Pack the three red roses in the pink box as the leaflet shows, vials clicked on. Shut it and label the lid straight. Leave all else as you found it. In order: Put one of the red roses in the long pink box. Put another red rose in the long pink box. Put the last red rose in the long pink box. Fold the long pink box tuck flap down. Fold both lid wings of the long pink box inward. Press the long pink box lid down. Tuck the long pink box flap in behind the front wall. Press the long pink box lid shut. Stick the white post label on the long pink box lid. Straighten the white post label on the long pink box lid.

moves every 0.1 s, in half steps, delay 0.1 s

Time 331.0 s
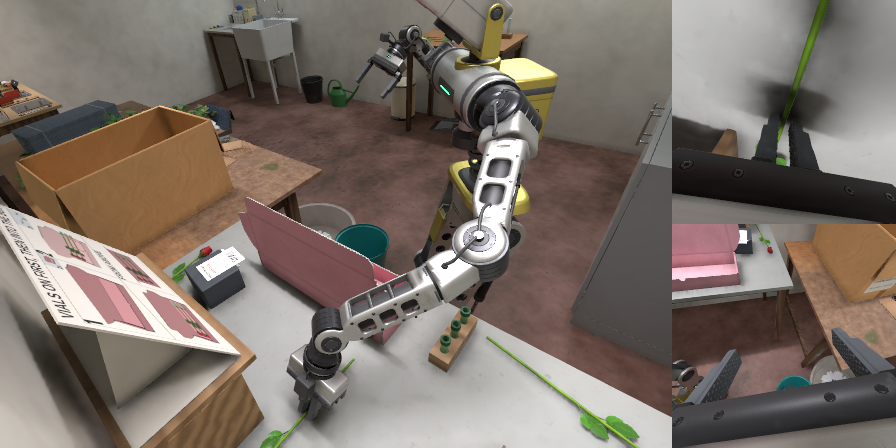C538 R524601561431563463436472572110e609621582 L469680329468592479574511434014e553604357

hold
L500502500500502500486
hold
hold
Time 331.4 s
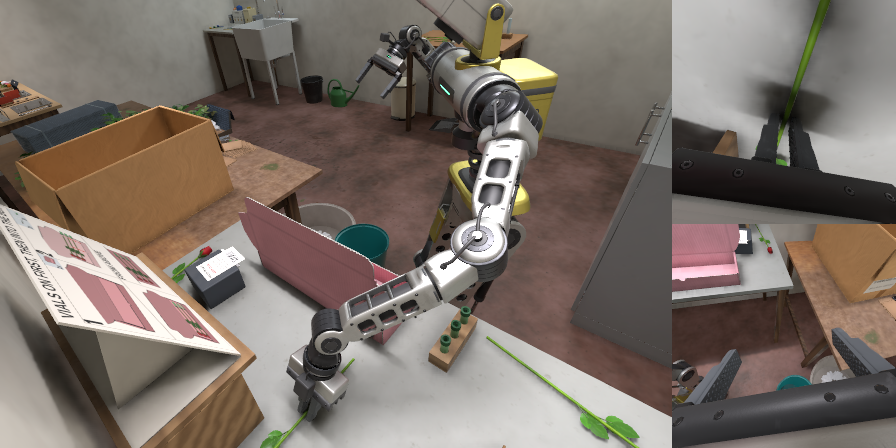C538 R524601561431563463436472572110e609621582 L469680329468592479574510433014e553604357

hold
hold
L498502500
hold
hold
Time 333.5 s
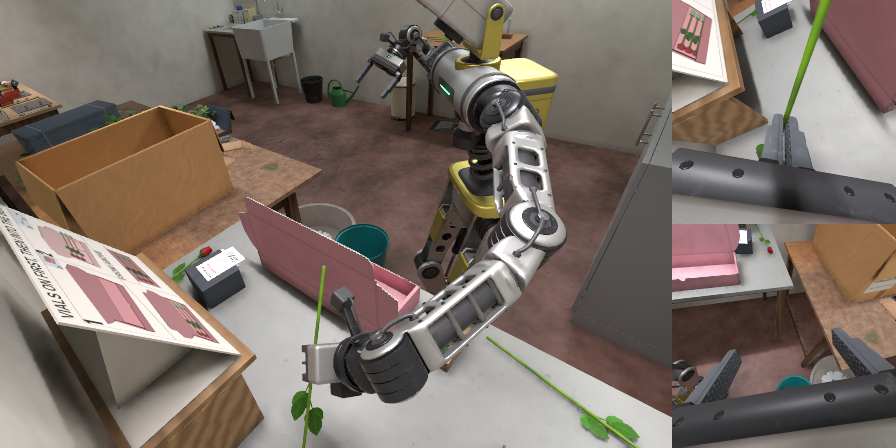C538 R524601561431563463436472572110e609621582 L481626329442560555581543539005e567591348

L524430501564484518500
L526436501566486520500
L528440503565490522500
L532442501563494522500
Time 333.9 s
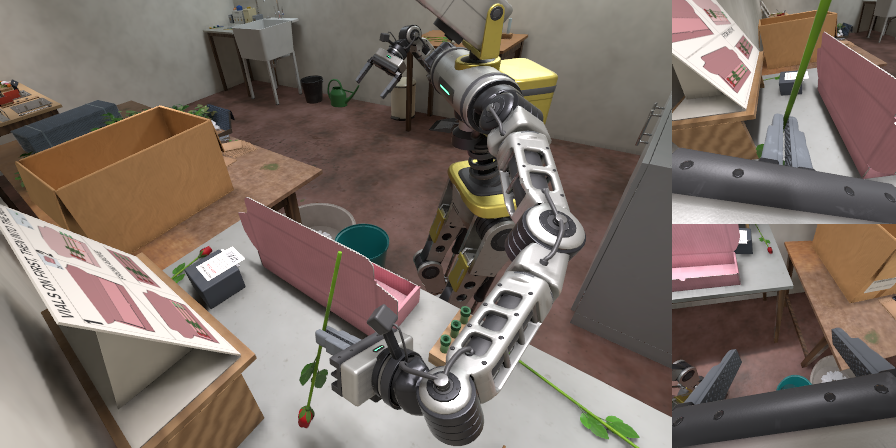C538 R524601561431563463436472572110e609621582 L487611330429519568570528566005e572593347

L534444501565498522500e526512501
L536446503565500524500
L538452503565502524500
L542456503567506526500
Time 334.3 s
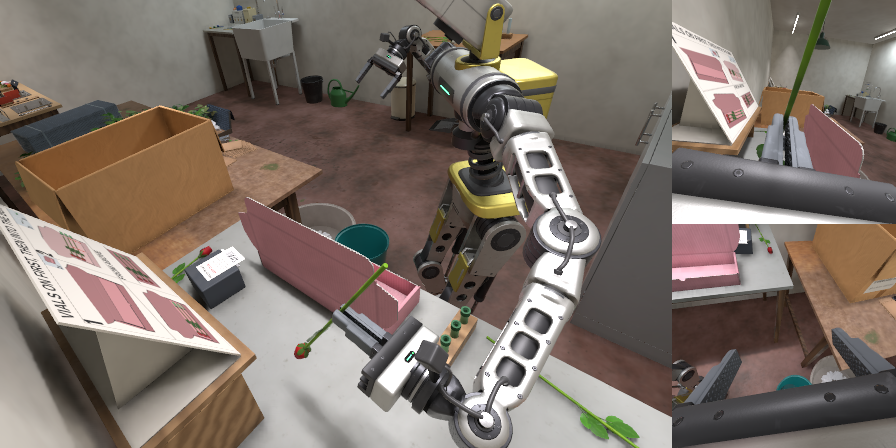C538 R524601561431563463436472572110e609621582 L495600330429472565567505574005e579596347

L544460503567510526500
L546466503567512524500
L548472503565512524500
L548478505565514526500
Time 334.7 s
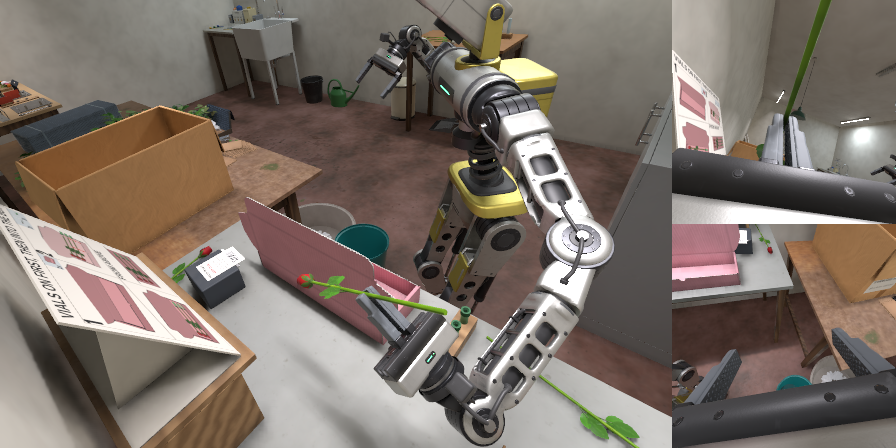C538 R524601561431563463436472572110e609621582 L505592331443431545574481565005e588601349

L548484507565516524500e536526511
L548488507563518524500
L548494509563520524500
L548500511563520522500
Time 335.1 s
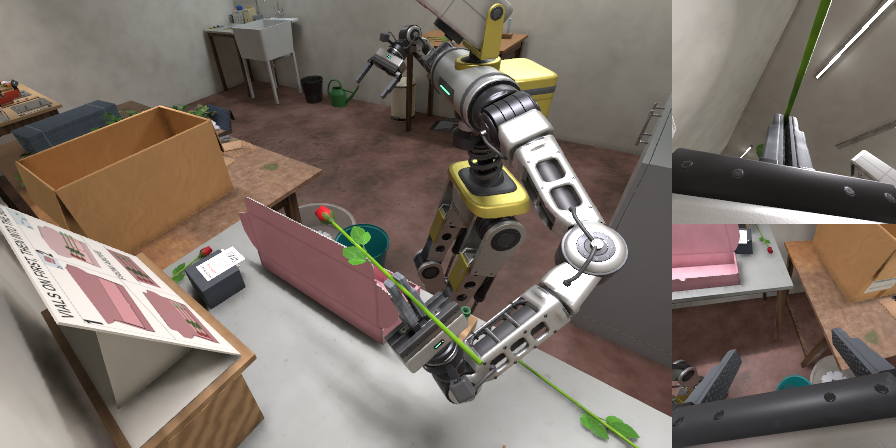C538 R524601561431563463436472572110e609621582 L516589332462408509586469541005e596608352

L546508515563520522500e543534527
L546514517563520522500
L545522521564522520500
L543528523564522518500e547530537
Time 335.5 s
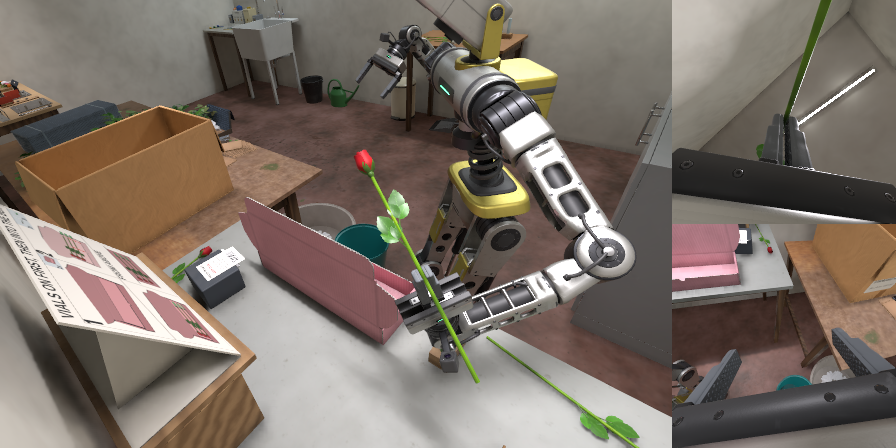C538 R524601561431563463436472572110e609621582 L528593337476411462596472507005e607616360

L543536529564522516500e545526539
L541544533564520516500e547526545
L541552539566518514500e545526549
L539558543564518512500e545520549
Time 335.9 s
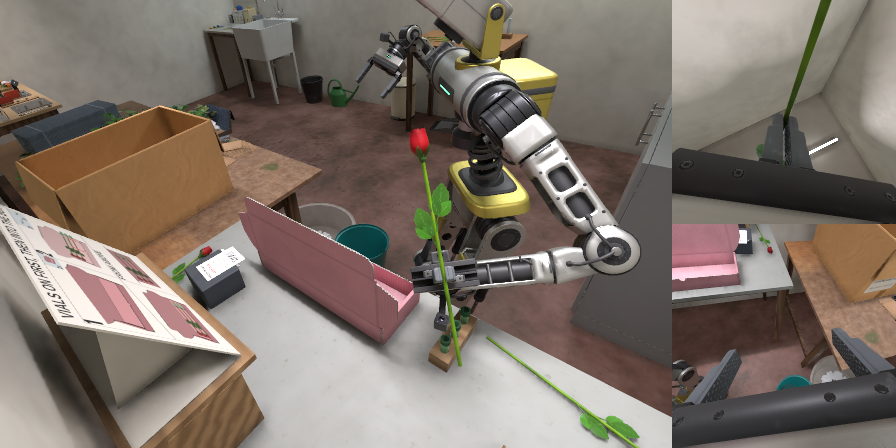C538 R524601561431563463436472572110e609621582 L536602344477433429597484483005e617622370

L533558541558516510500e541514545
L527552539550512505500e533508539
L519538529534508503500
L512524518520504503500
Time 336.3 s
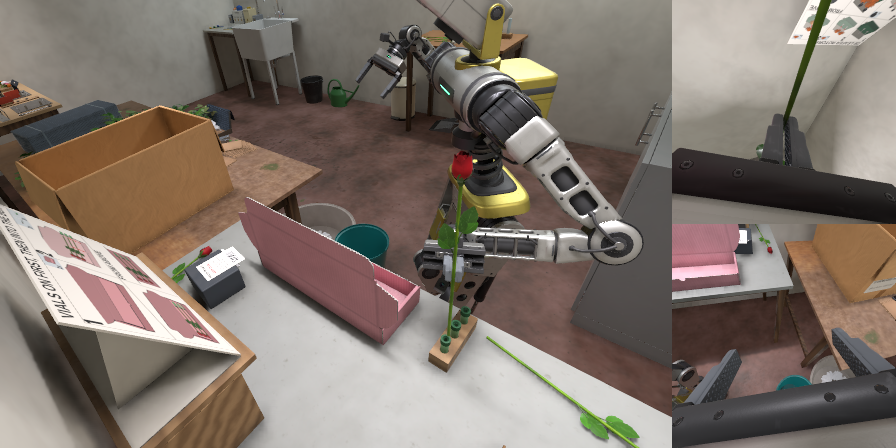C538 R524601561431563463436472572110e609621582 L542613352472462412596498471005e625624378

L504512508510502500500
hold
hold
L500504500
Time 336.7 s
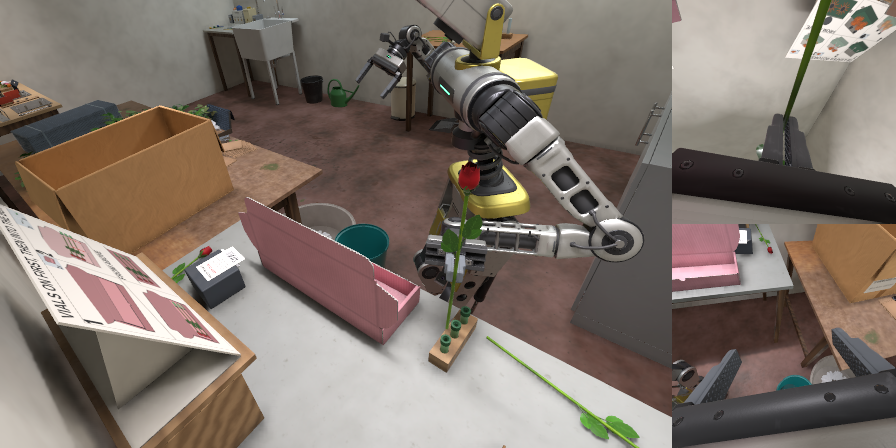C538 R524601561431563463436472572110e609621582 L542615353472466410595500470005e626624379

L500510500
L500518500
L500526500
L500534502
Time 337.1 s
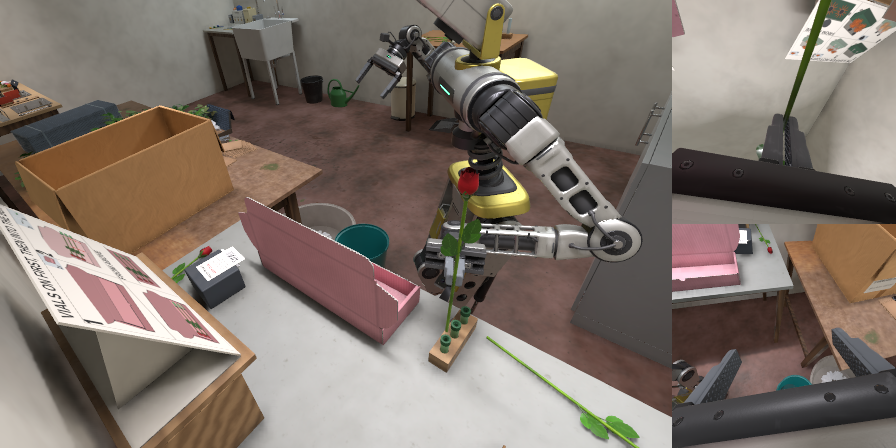C538 R524601561431563463436472572110e609621582 L542619353472466410595500470005e626625381

L502540502
L502546500
L500548500e492510506
L498546500
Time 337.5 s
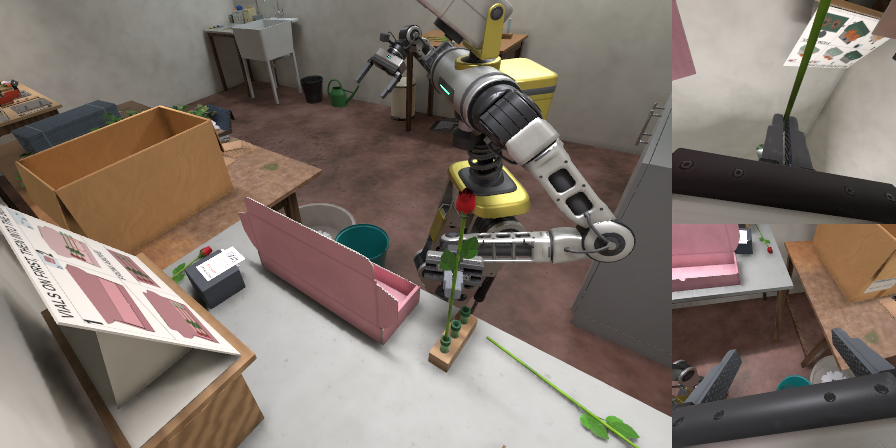C538 R524601561431563463436472572110e609621582 L543629353472466410595500470005e625627383

L498544498
L500542500
L502538500
L500530500
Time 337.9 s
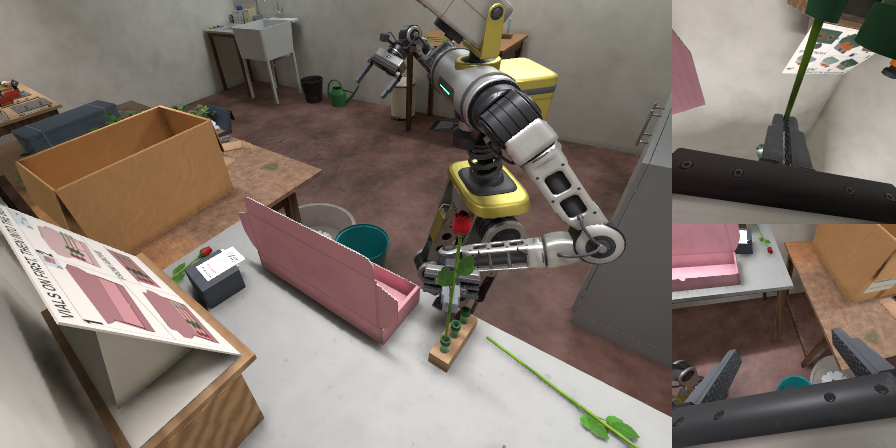C538 R524601561431563463436472572110e609621581 L543638353472465411595500470005e623630385

L500524500502500498500
L500526498
L500528498
hold
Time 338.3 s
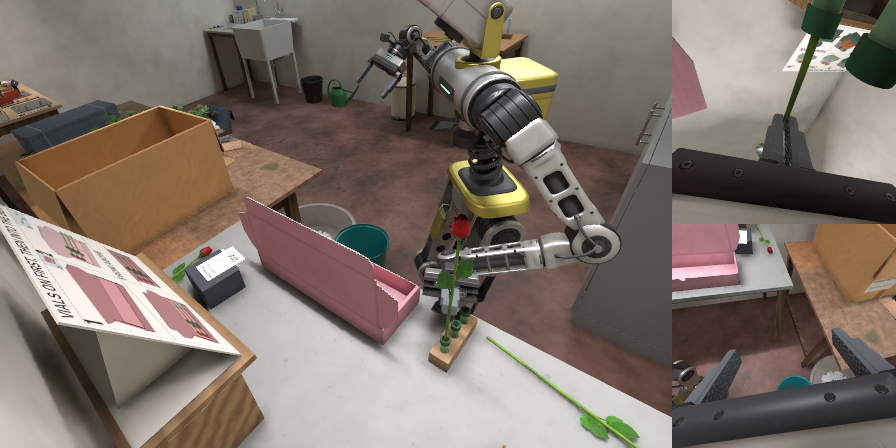C538 R524601562431563463436472572110e610621581 L542638353472462412595500470005e622631385

L502528500
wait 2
L500522498
L500514498
L502496500
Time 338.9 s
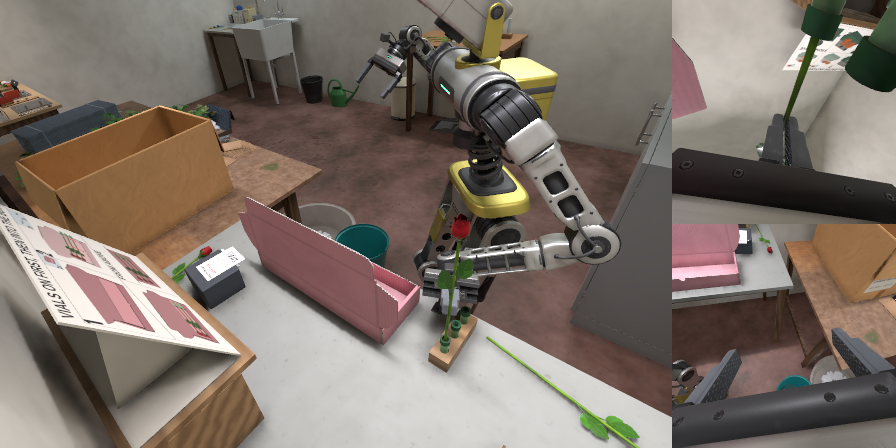C538 R524601562431563463436472572110e609621581 L542638353472463412595500470005e622631385

L502476502e508488488
L500448506502500500500
L500434510496498502500
L497432526484496504500
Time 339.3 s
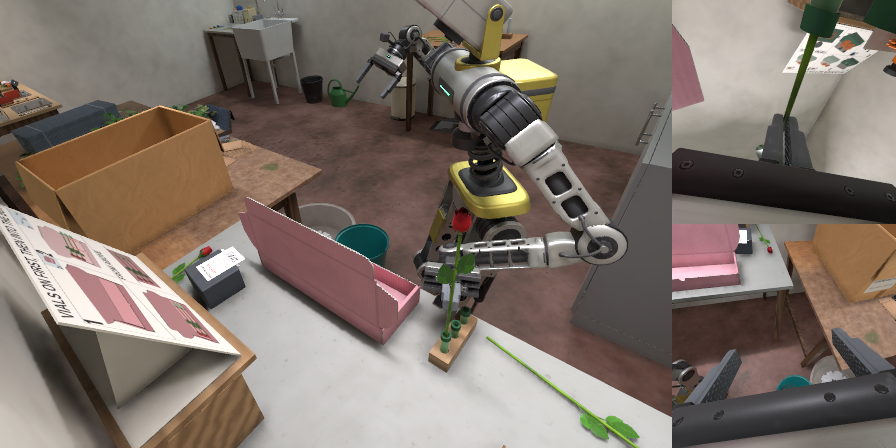C538 R524601561431563463436472572110e609621582 L542631354472466410595500470005e624629383

L493432546472494505500
L488434572460494509500e475538535
L484436592450494513500e465544541
L479438603442496512500
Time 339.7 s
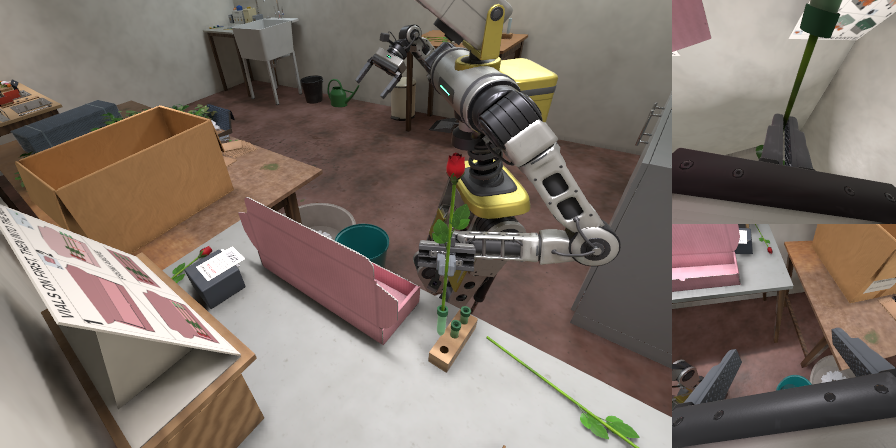C538 R524601561431563463436472572110e609621582 L541616366478444420597498475005e619635389

L475440607438500512500
L473446609438504512500
L473448611436508510500e453510477
L471450611432514508500e453498459
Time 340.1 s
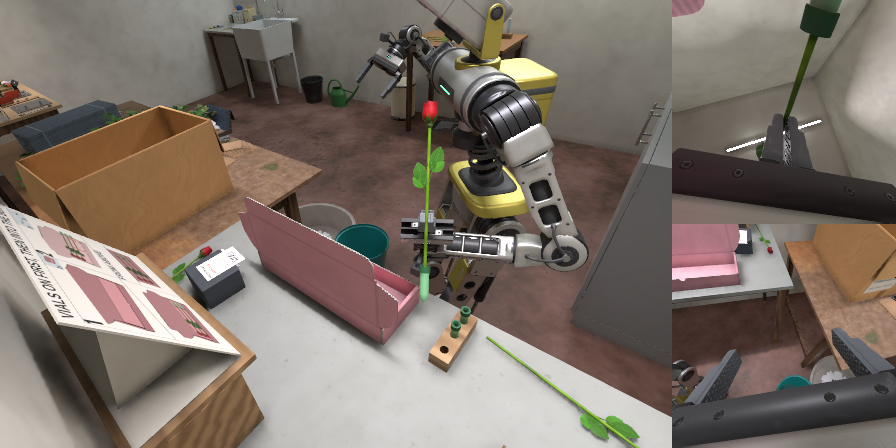C538 R524601561431563463436472572110e609621582 L535603390485413454597496476005e608640388

L467456609432518506500e453490453
L465464607432522502500
L465470603432526500500
L465476599432528496500
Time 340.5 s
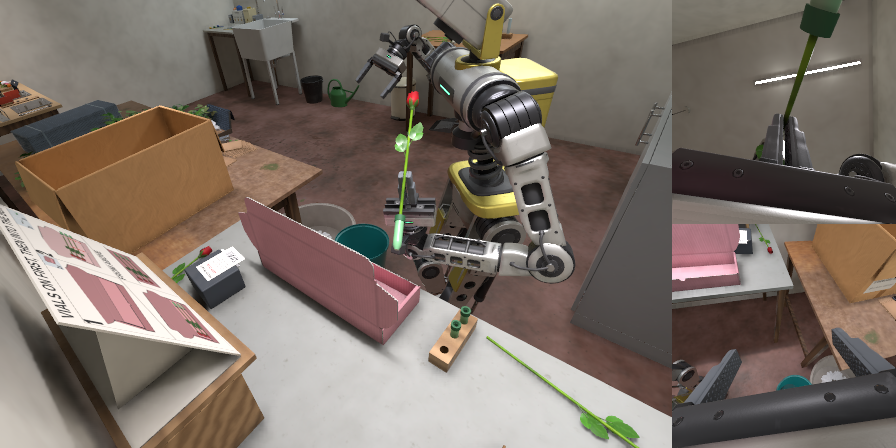C538 R524601561431563463436472572110e609621582 L528593414486401505593485466005e598637378

L466484593432528494500
L466492587432530490500e442444426
L468500581432530488500
L468510571432530484500
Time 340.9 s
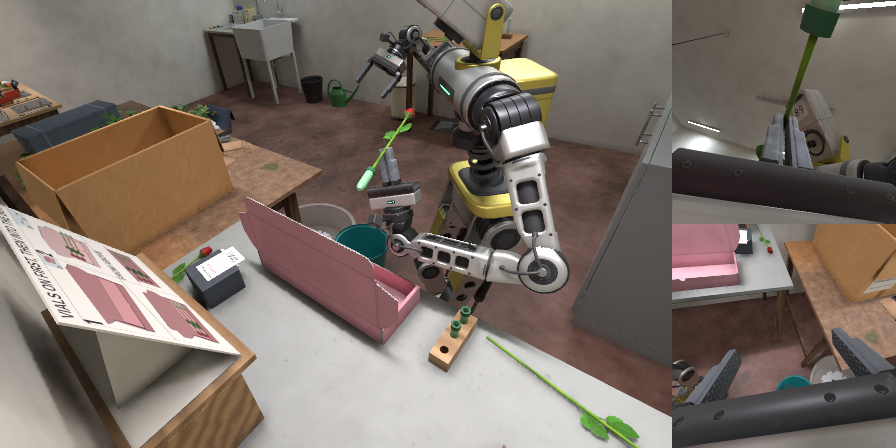C538 R524601561431563463436472572110e609621582 L521590434489417555583462460005e585627363

L468516563432530482500
L469524555432528482500
L469530547432526480500
L469536537435522478500
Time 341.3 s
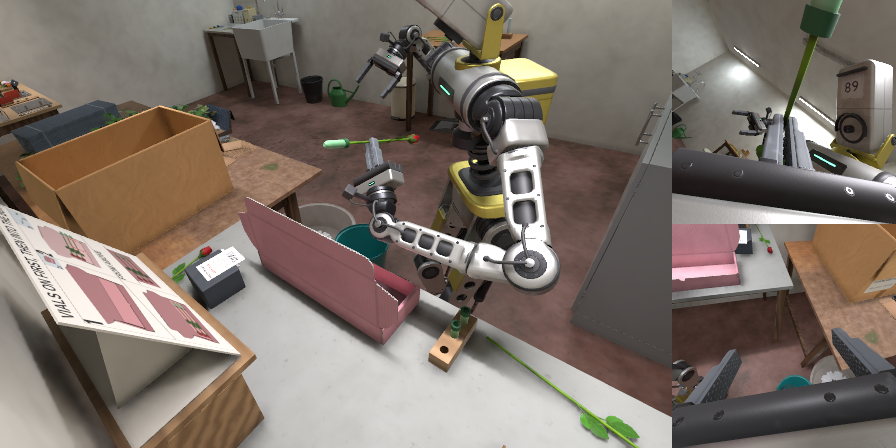C538 R524601561431563463436472572110e609621582 L514594448498456590569434469005e571612355

L467542529435520478500
L467548519435518478500
L470550511434516480500
L470556505432516480500
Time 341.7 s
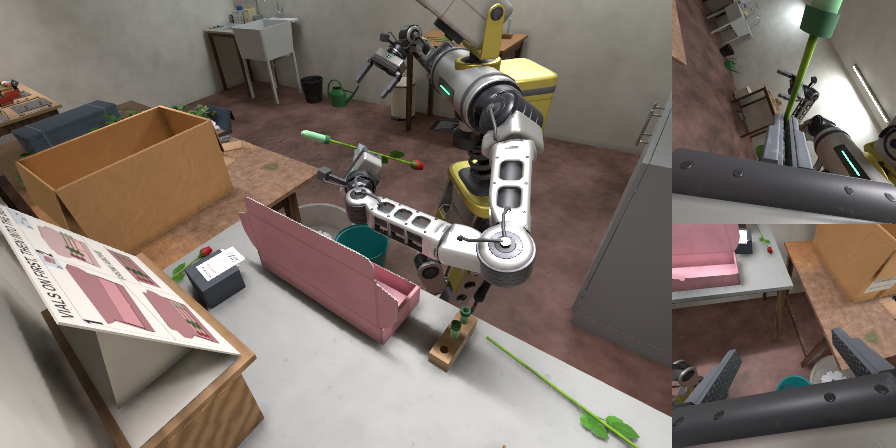C538 R524601561431563463436472572110e609621582 L508604454510503599553415497005e556601354

L468560497430514482500
L466564489430512484500
L464568481430510486500
L463570473428510488500
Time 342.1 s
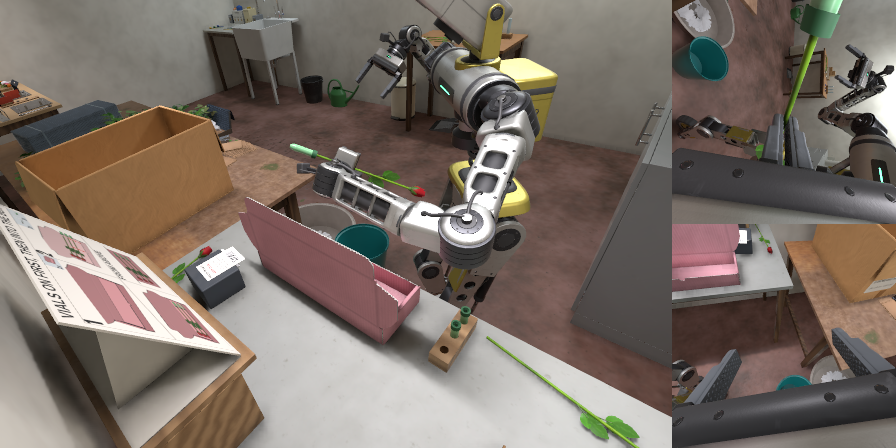C538 R524601561431563463436472572110e609621582 L500618453524550583543418537005e540594361

L463572465428510490500e431460552
L461574457428510496500
L459574449428510500500
L459574443428512504500e448472563
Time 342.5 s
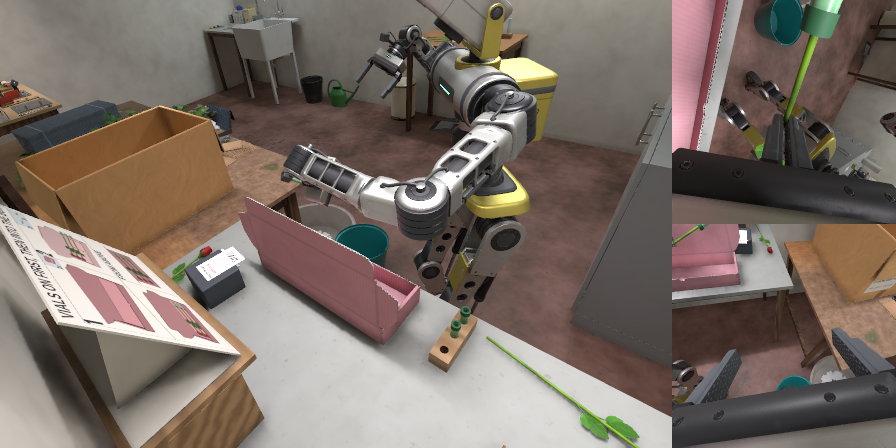C538 R524601561431563463436472572110e609620581 L492634444533584543543446572005e526586374

L460574439430514508500e456474561
L458572433434518514500e467484555
L460568429437522520500
L464560435445522523500
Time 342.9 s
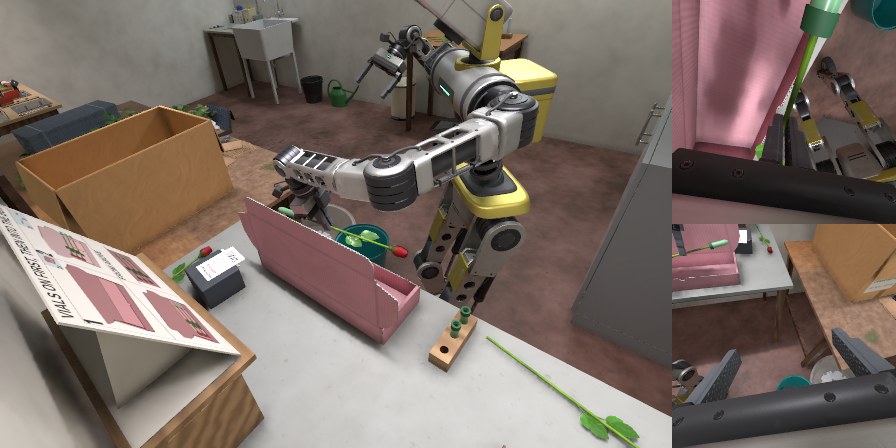C538 R524601561431563463436472572110e609621582 L482650429528596490554493584005e517583386

L471552443455522521500
L481538459470518515500
L491524476484512510500
L496512490494506506500
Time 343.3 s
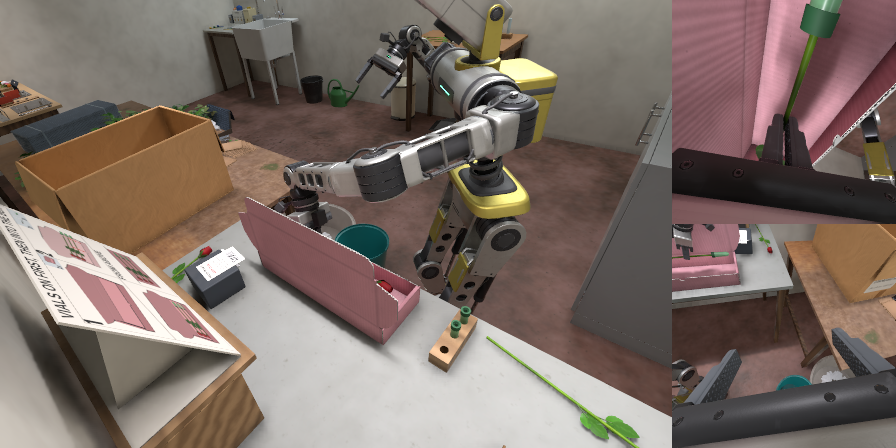C538 R524601561431563463436472572110e609621582 L477659418511590459564525573005e515584390

hold
hold
hold
hold
L500508500
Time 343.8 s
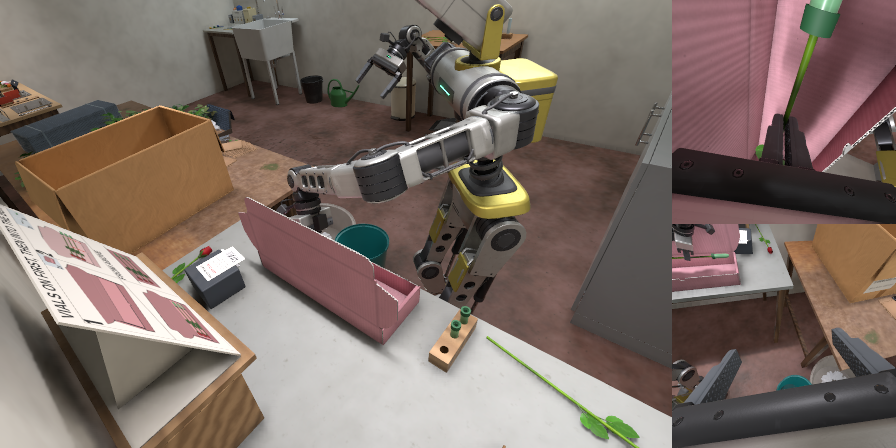C538 R524601561431563463436472572110e609621582 L476660417509590457565528571005e515584390

L498518498
L494530496
L492540494
L492544492
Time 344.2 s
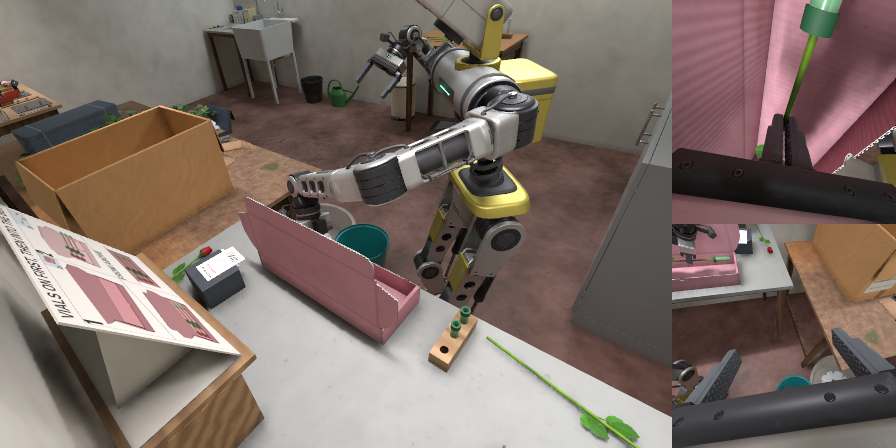C538 R524601561431563463436472572110e609621582 L475667416509590457565527571005e515587392

L492544492
L492538492
L494532494500502500500
L496520496
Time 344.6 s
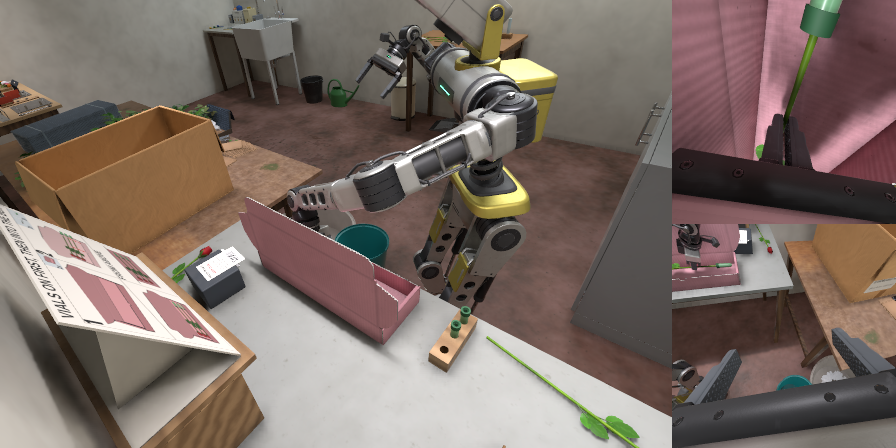C538 R524601561431563463436472572110e609621582 L474675414509590457565527571005e515592394

L498512498500500500512
L498506498
hold
hold
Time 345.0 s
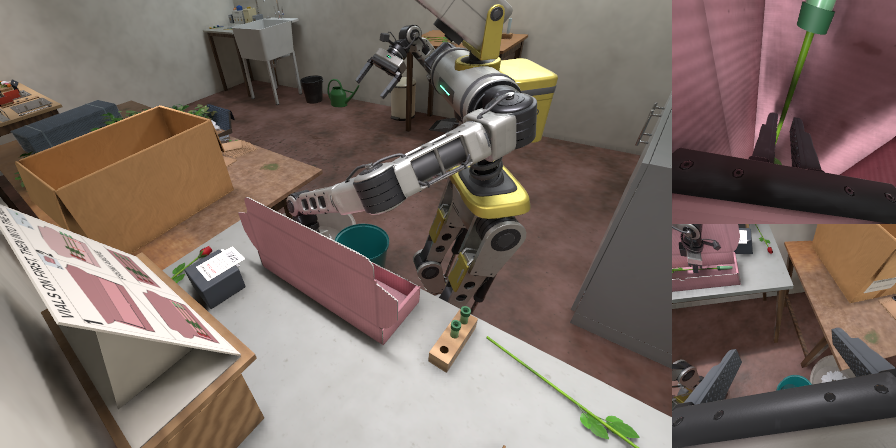C538 R524601561431563463436472572110e609621582 L473677414509590457565527571017e515594394

hold
hold
hold
L500492502
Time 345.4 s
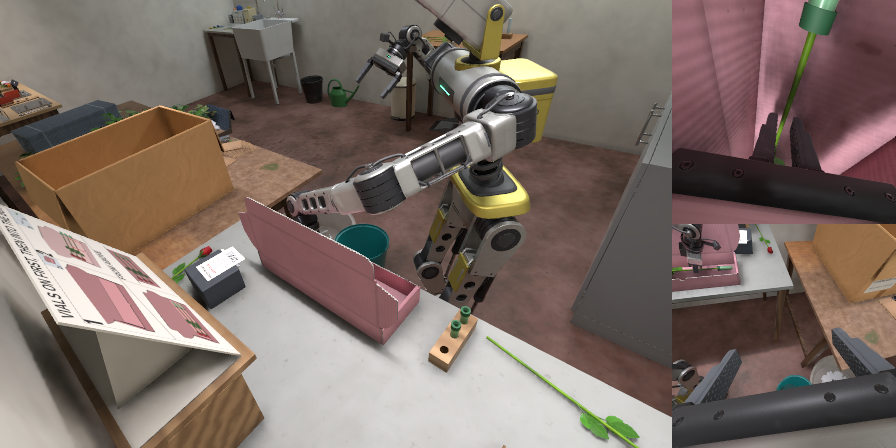C538 R524601561431563463436472572110e609621582 L473677414509590457565527571017e515594394

L502484504
L506470506
L510456508
L516440512502498500500
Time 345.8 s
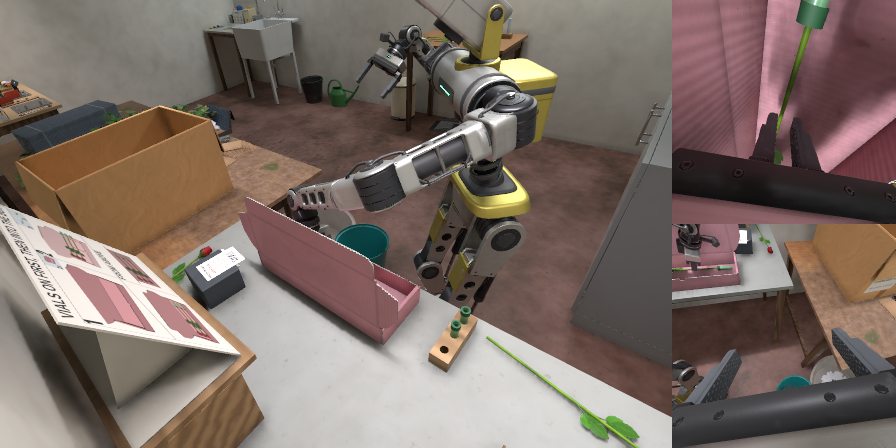C538 R524601561431563463436472572110e609621582 L475671415509590457565527571017e515590392

L524424519504494498500
L533410521510484496500
L541400521518474494500
L546392515526462493500
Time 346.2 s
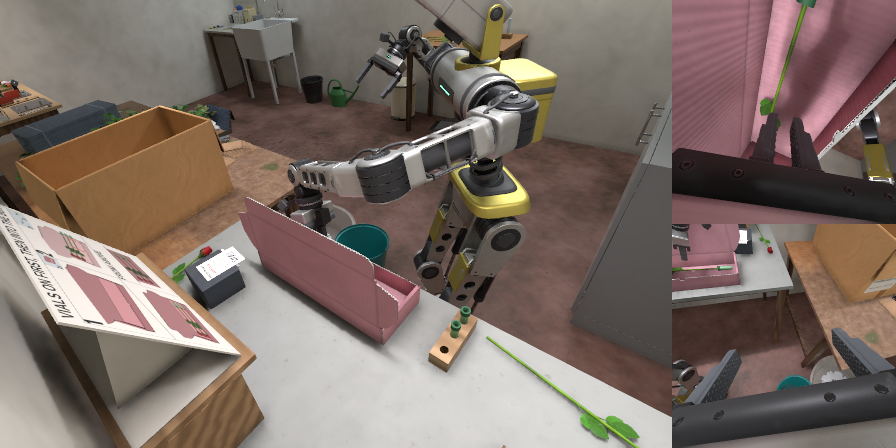C538 R524601561431563463436472572110e609621582 L483648420516594469554518582017e518580385

L544388509532454495500
L532390497538446497500e550462427
L518392486540442499500e558468427
L503398474542442503500e566476430
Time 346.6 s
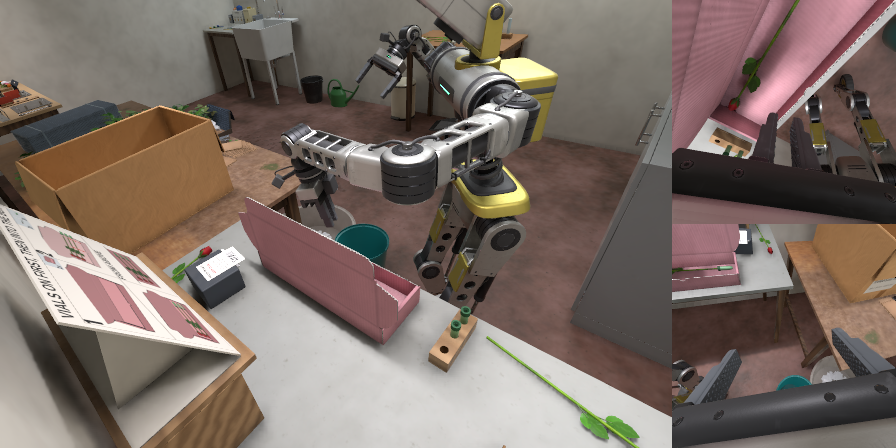C538 R524601561431563463436472572110e609620581 L489624419522597506516491598017e528572369

L491406464544444505500
L475412455546446507500
L463420447546452509500
L459434445542462511500
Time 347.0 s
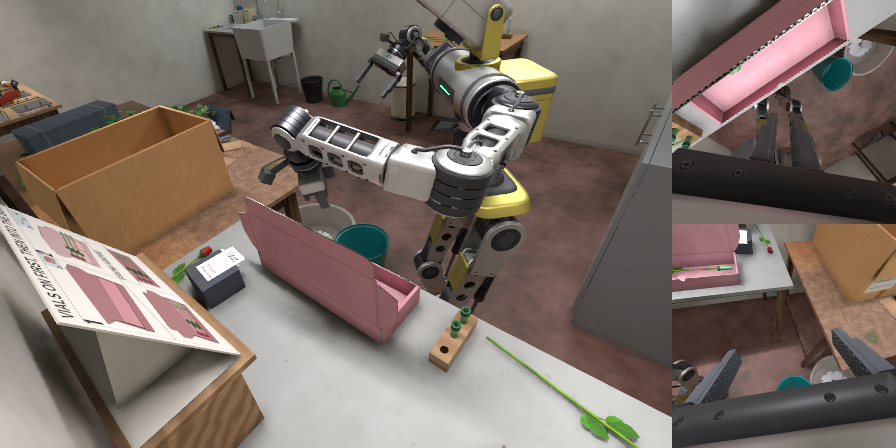C538 R524601561431563463436472572110e609621582 L484606410508591540484461591017e543571357

L459448451536472511500
L467466463526484507500
L477482475516492504500
L488492490508496502500
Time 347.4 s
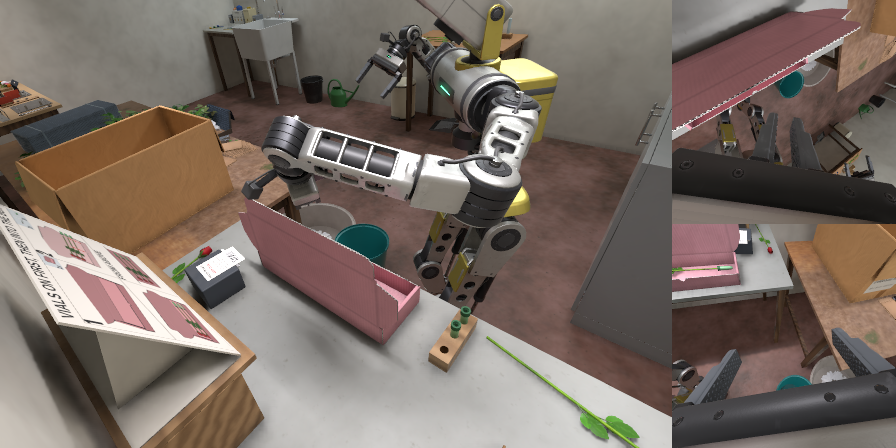C538 R524601561431563463436472572110e609621582 L477598401495581559474442577017e548572354

hold
L500500500
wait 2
B508500502
B521500506
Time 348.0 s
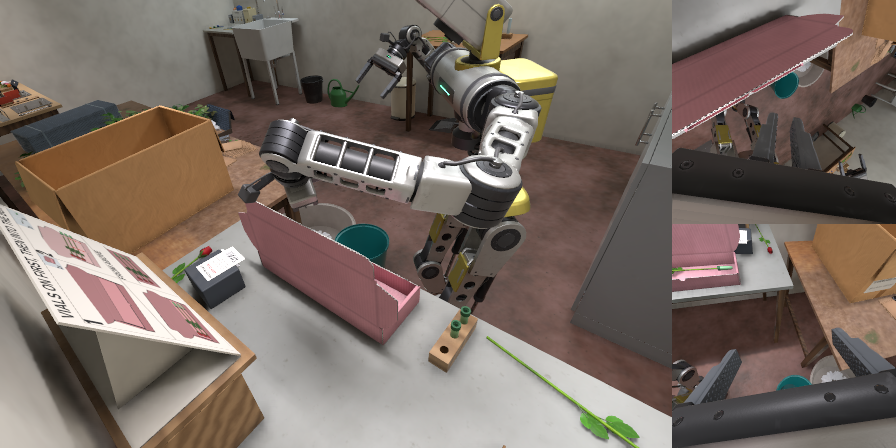C538 R524601561431563463436472572110e608621582 L476598400495580560474441577017e547572354

B536500510
B547501513
B554501515
B557501515
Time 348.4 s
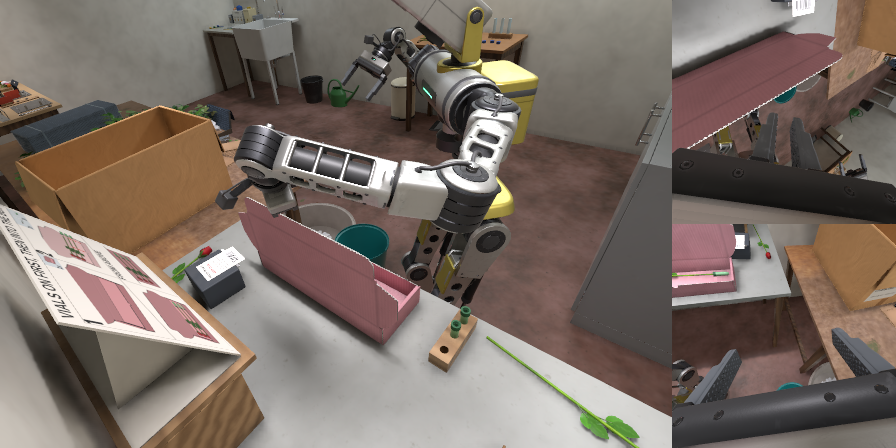C538 R504601558433563461434472570110e584621581 L462598395493580559471441576017e532572351

B556500515
B551500514
B542501511
B529501508
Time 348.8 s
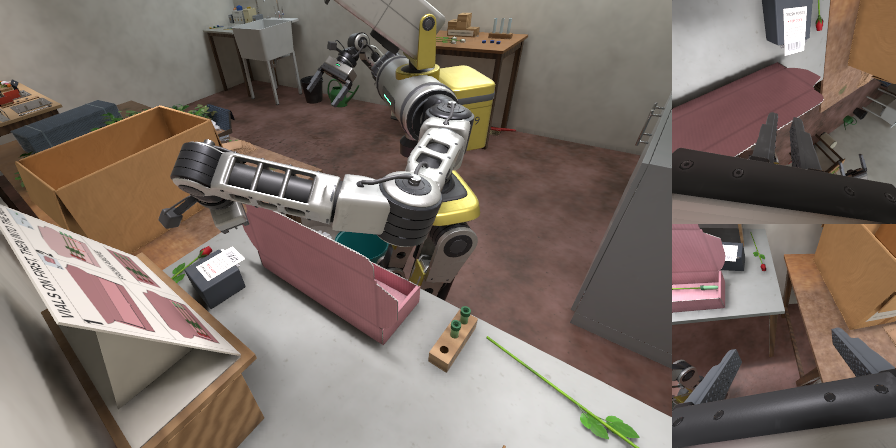C538 R476601552435563458431473567110e557621579 L441598388490580559468441574017e514572347

B514500504
B502500504
B498500509
B498500519
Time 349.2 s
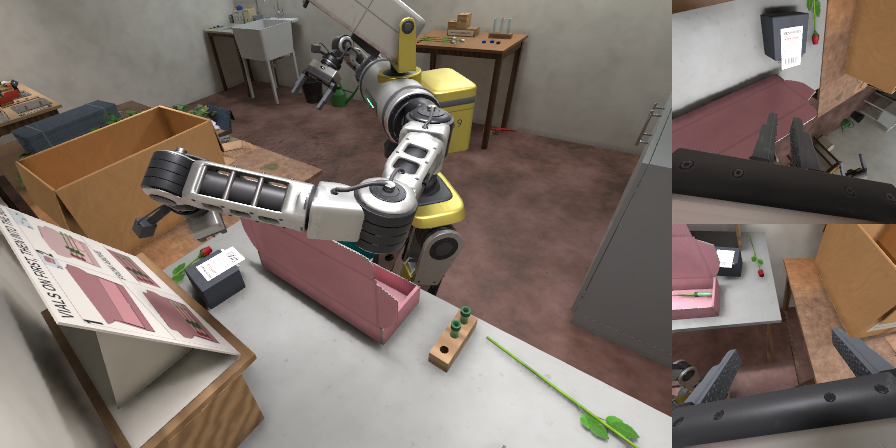C538 R469601550435563457430472565110e552621578 L437598385489580559467441574017e514572345

B499500529
R498500498 B500500538
L502500498 B500500546
B499500554
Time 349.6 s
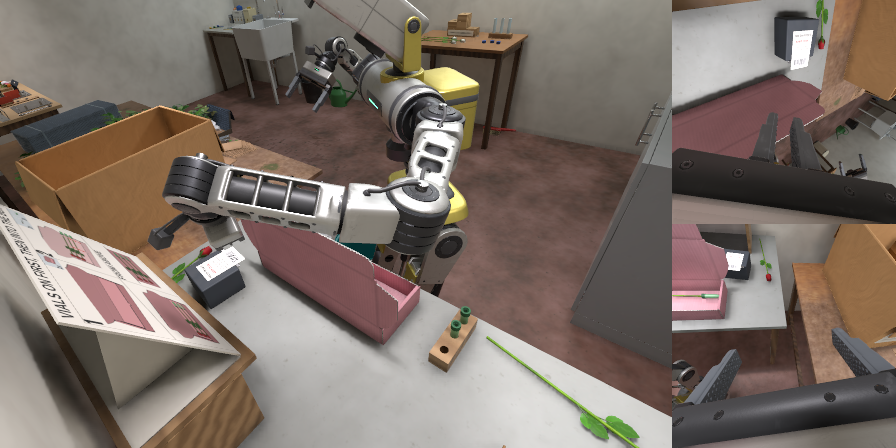C538 R462601542440563451423472558110e540621578 L447598375483580557460441570017e529572342

B499500561
R500500500 L502500500 B498500567
B498499571
B498499574
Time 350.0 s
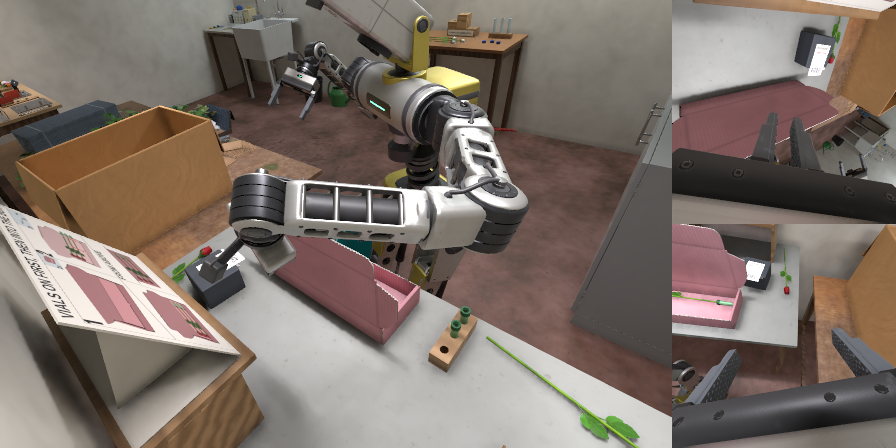C538 R451601524451563440414472542110e519621575 L468598357472580553447441561017e556572342

R500500500 B498500577
B498500578
L502500498 B498500578
B498500577
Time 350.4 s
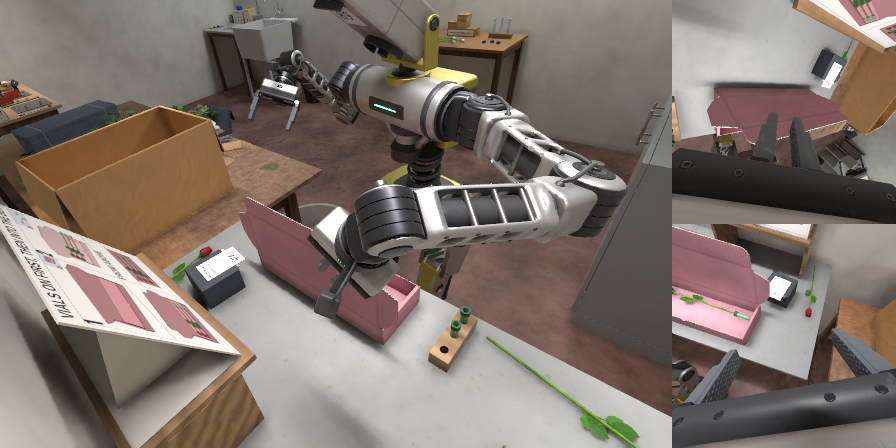C538 R442601499466563430406472520110e495621565 L499598342461580545434441546017e588572348

B498500575
B498500572
B498500567
B498500561
